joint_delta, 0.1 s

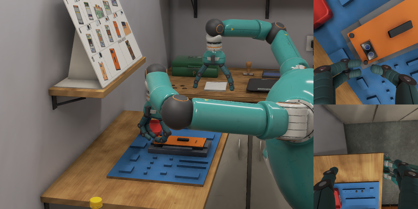R joints -19 116 67 115 -62 97 45, 378 -335 1030, 1 -1 -100, -100 0 -1, 126, tips 0 -75 146, 12 74 147, -12 74 147. L joints 115 56 -70 99 -82 93 -140, 514 94 949, 5 -3 -100, -87 49 -6, 18, tips 0 19 130, 12 -18 130, -12 -16 131. Torso joints 393. Base. Camera 89 1681 1602, 24 -92 -30, -97 -25 -2

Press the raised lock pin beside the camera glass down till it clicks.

Rt500500500i500500500m500500500 L504496500493502505499501t500500500i500500500m500500499 B500500500
